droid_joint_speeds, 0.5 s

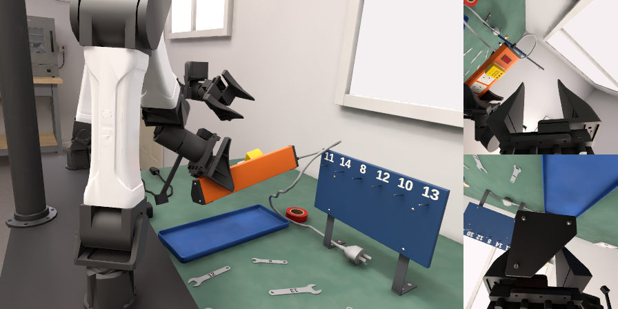R joints 58 7 129 10 142 31, 344 -74 141, 85 -13 -51, -2 96 -27, 58. L joints 4 12 125 -48 24 -46, 509 128 294, 35 -94 1, 64 24 73, 65. Camera 11 -703 424, 47 84 -28, 88 -47 6

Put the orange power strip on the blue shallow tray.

[-0.20, 0.06, -0.29, 0.31, -0.64, 0.06, 0.37, -0.42, -0.08, -0.11, 0.11, -0.11, -0.20, 0.13]
